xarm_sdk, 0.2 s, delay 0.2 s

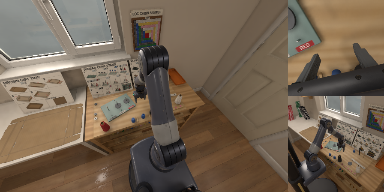R 507 5 844, 1 1 -100, 18 -98 0, 73. Base. Camera 14 130 1533, 60 -19 -78, -31 -95 0
arm.set_servo_cartesian([507.1, 4.7, 844.4, -179.8, -0.5, 10.3])
arm.set_gripper_position(561)
base.move(0.0, 0.0, 0.0)

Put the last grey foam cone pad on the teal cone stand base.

arm.set_servo_cartesian([480.8, -104.1, 823.1, -180.4, -0.5, 10.3])
base.move(-0.2, 0.0, 0.0)
